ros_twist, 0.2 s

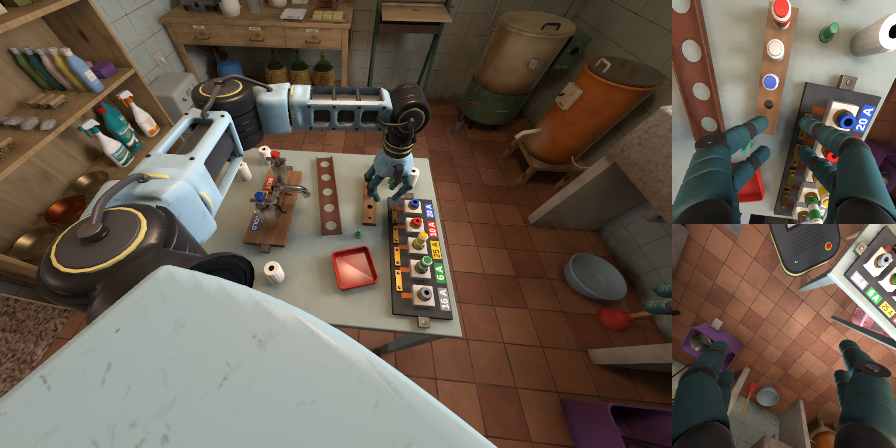R 388 -322 254, 0 0 -100, 38 93 0, 112, tips 19 -66 131, 19 66 131, -19 66 131, -19 -66 131. L 503 158 101, 1 0 -100, 64 -77 0, 31, tips 18 24 131, 19 -24 131, -19 -23 131, -19 23 131. Base. Head 35 57. Camera 111 39 547, 44 31 -84, 57 -82 0

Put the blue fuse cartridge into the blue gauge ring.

right_twist: {linear: {x: 0.000, y: 0.002, z: 0.001}, angular: {x: 0.00, y: 0.00, z: 0.00}}
right_gripper: {position: 0.112}
right_thumb: {thumb_x: 0.000, thumb_y: 0.000, thumb_z: 0.000}
right_index: {index_x: 0.000, index_y: 0.000, index_z: 0.000}
right_middle: {middle_x: 0.000, middle_y: 0.000, middle_z: 0.000}
right_ring: {ring_x: 0.000, ring_y: 0.000, ring_z: 0.000}
left_twist: {linear: {x: 0.043, y: 0.095, z: -0.058}, angular: {x: -0.03, y: 0.04, z: 0.00}}
left_gripper: {position: 0.031}
left_thumb: {thumb_x: 0.000, thumb_y: 0.000, thumb_z: 0.000}
left_index: {index_x: 0.000, index_y: 0.000, index_z: 0.000}
left_middle: {middle_x: 0.000, middle_y: 0.000, middle_z: 0.000}
left_ring: {ring_x: 0.000, ring_y: 0.000, ring_z: 0.000}
cmd_vel: {linear: {x: 0.000, y: 0.000}, angular: {z: 0.00}}
head: {pan: 0.00, tilt: 0.00}
